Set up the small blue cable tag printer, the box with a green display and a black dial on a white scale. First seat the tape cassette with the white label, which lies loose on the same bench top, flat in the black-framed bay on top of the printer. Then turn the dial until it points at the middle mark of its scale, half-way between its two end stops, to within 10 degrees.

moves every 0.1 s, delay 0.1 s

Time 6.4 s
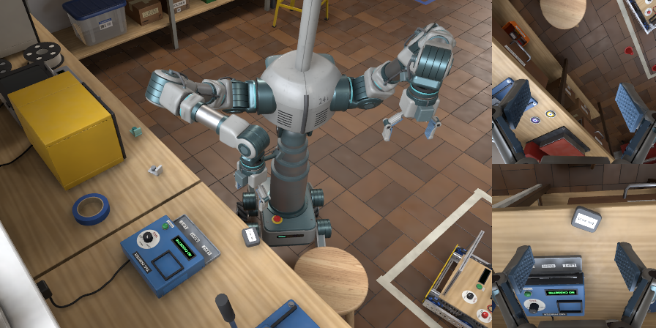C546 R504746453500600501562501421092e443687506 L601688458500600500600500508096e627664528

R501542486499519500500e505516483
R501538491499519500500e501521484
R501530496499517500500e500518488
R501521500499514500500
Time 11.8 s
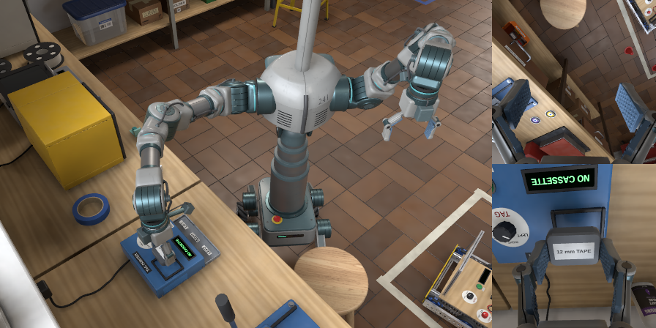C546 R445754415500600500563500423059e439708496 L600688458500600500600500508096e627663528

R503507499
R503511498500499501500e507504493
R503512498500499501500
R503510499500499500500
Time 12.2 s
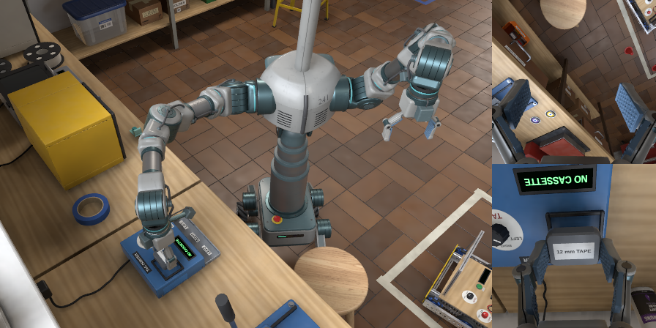C546 R446758414499600500565500424059e440709495 L600688458500600500600500508096e627664528

R501508501
R500508502
R501508502
R501508502
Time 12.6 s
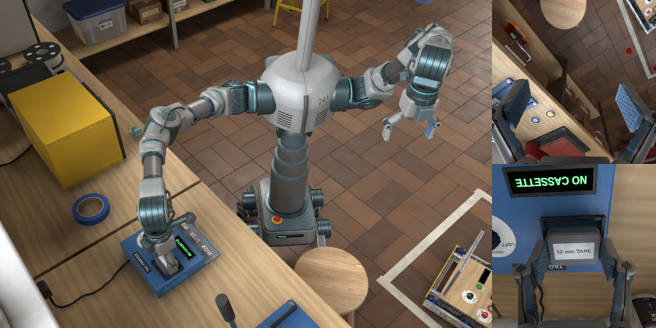C546 R446763413500600500565500424059e440710494 L600688458500600500600500508096e627664528

R501509502
R501512501
R501514501
hold
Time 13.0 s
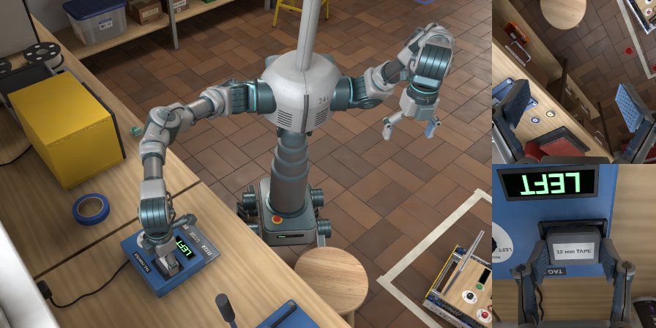C546 R446765414500600499565499424059e439712494 L601688459500600500600500508096e627664528

R500511501
hold
hold
R500506501
R500501501
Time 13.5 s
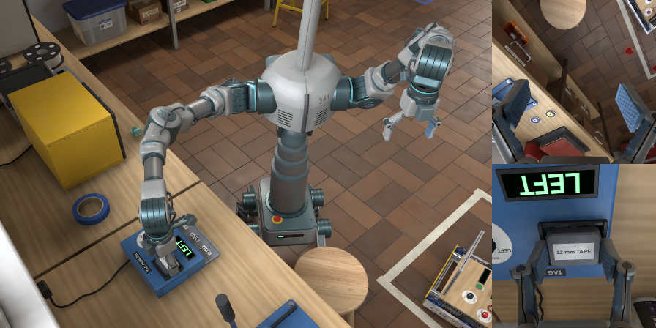C546 R446765414500600499565499424059e439712494 L601688459500600500600500508096e627664527

R500499501
R500497501501500500513
hold
R501497501
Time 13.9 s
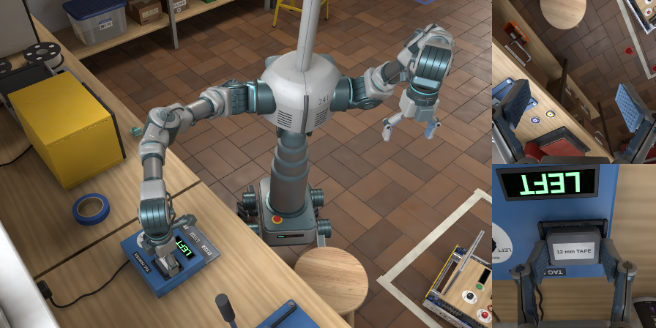C546 R446765414500600500565500424066e439712495 L600688458500600500600499508096e627664528

hold
R502496502
R501489503
R500481504
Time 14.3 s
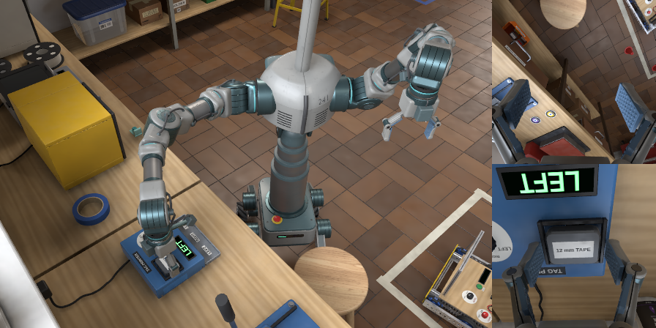C546 R446765413500600500565500424072e439712494 L600688458500600500600499508096e627664528

R494476511
R487477521500500500482
R479485530
R475494535e473497528
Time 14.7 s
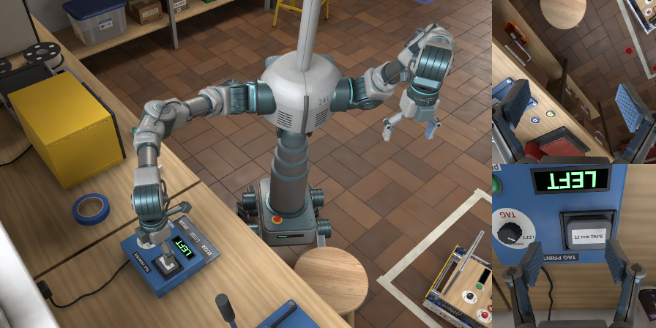C546 R443757418500600500565500424072e436708498 L601688458500600500600500508096e627664528

R476499534
R479500531
R484499524
R489499517
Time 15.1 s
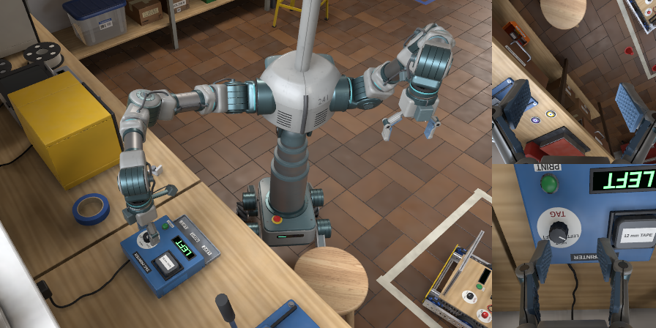C546 R431756432500600500565500424054e423708512 L600688458500600500600500508096e627664528

R495498509
R499498504
hold
hold
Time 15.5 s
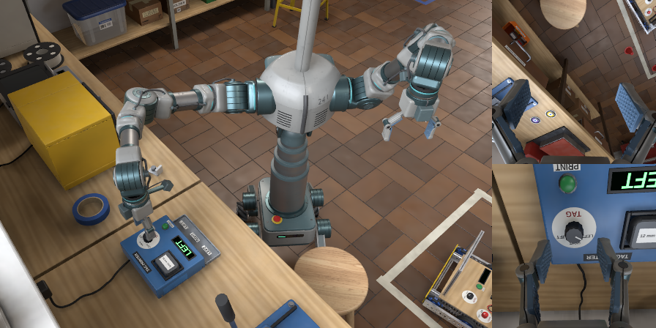C546 R429756435500600500565500424054e420709516 L600688458500600500600500508096e627664528

R502505501500500500496
R502511501500500500490
R501515501
R501515501500500500497e498512497
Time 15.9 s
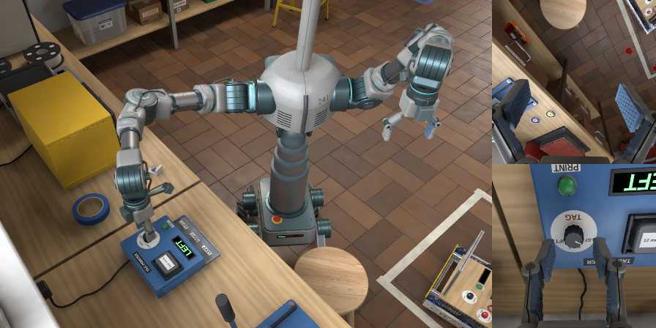C546 R429759435500600500565500424044e420710516 L600688458500600500600500508096e627664528

R501511502
R501507502
R501503502
hold
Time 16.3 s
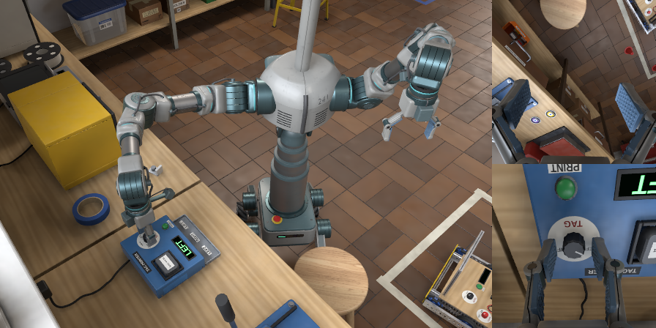C546 R429764435500600500565500424042e418714515 L600688458500600500600499508096e627664528

R501498501
R501498501500500501478
hold
hold
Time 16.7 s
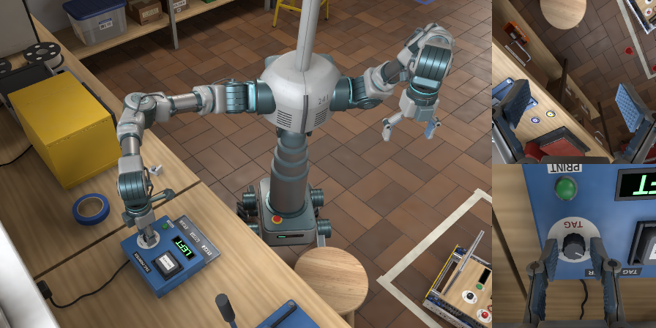C546 R429765435499600500565501424031e418714515 L600688458500600500600500508096e627664528

hold
R501498501499501500500
R501498501499510500500
R501498501500522500490
R501498501500534500500
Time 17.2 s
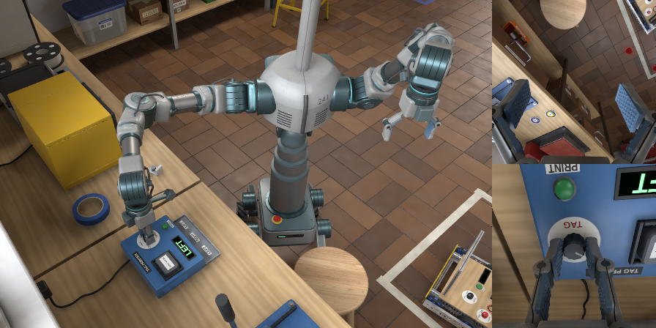C546 R429765435499600500560500420027e418714516 L600688458500600500600500508096e627664528

R501498501500543500500
R502498501500546500500e503496498
R502498501500545501500
R502498500500537501500
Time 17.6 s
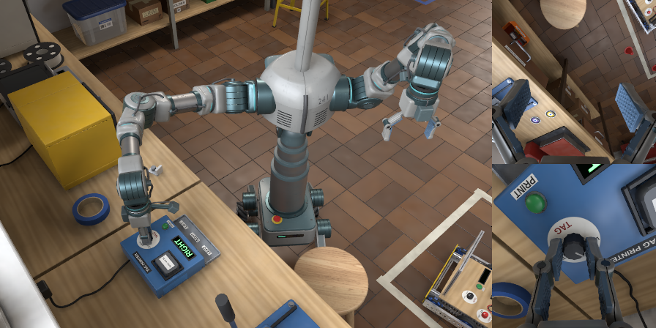C546 R429765436500600500506500400027e418714516 L600688458500600500600500508096e627664528

R501498500500526500500
R501498501500513500500
hold
hold
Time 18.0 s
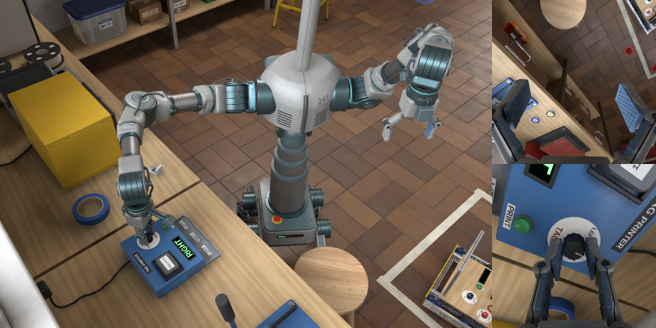C546 R429765435500600500467500406027e419713516 L600688458500600500600500508096e627664528

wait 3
R502498502
hold
hold
R502498502500500500515
hold
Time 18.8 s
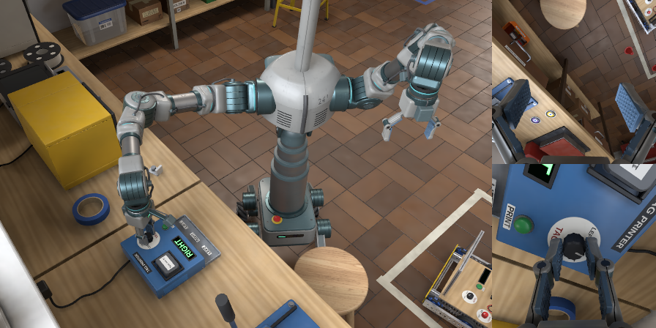C546 R429765435500600500467500406027e419713516 L600688458500600500600499508096e627664528

hold
hold
R500496501500500500506
R500488501
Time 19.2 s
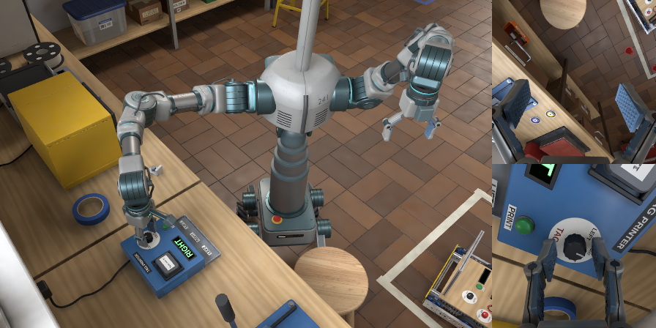C546 R430765435500600500467500406044e419713516 L600688458500600500600500508096e627664528

R501479501499500500540
R503469503499500500540
R504461506500500500534
R506457511
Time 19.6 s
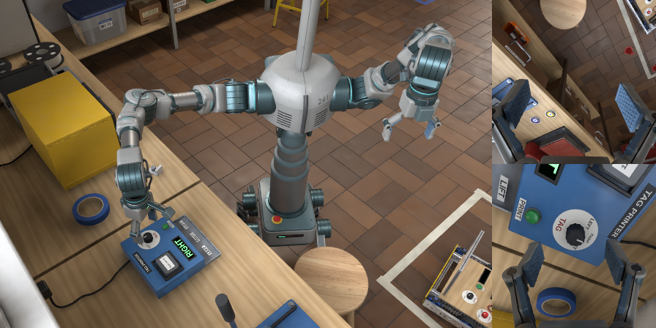C546 R430755436500600500466500406082e419711516 L600688458500600500600500508096e627664528

R508459516
R509464519
R510469520
R509476517
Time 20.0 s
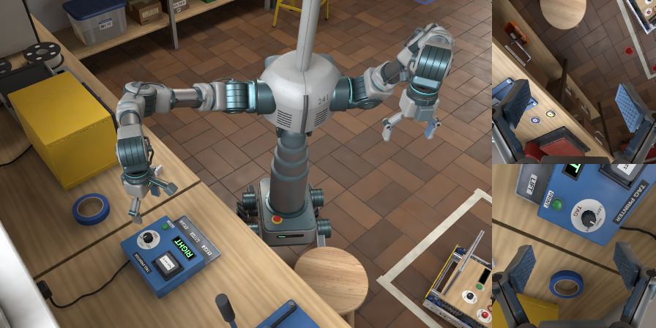C546 R433739442500600499467499406090e419706519 L600688458500600500600500508096e627664528

R506483513
R504491508
hold
R501498501
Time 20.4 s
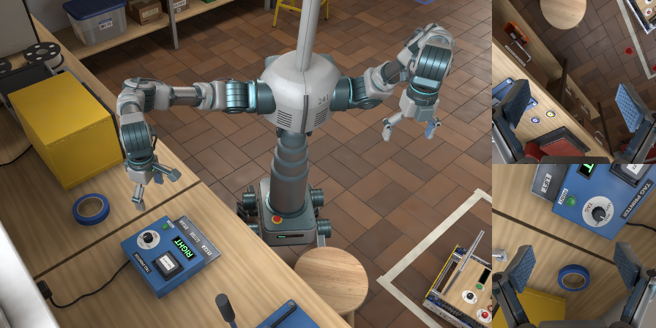C546 R435733447500600500466500406090e418705522 L600688458500600500600500508096e627664528

hold
hold
hold
hold
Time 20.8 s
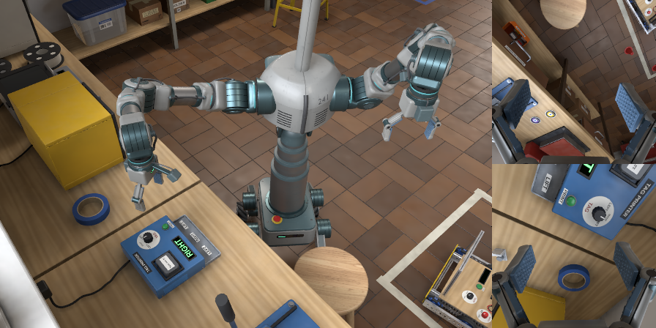C546 R435733447500600500466500406090e418705522 L600688458500600500600500508096e627664528

hold
hold
hold
hold
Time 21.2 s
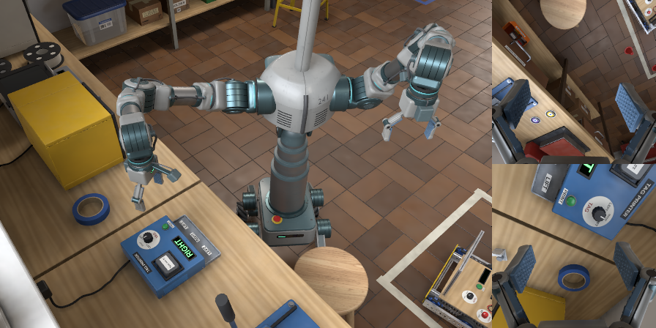C546 R435733447500600500466500406090e418705522 L600688458500600500600499508096e627664528

done
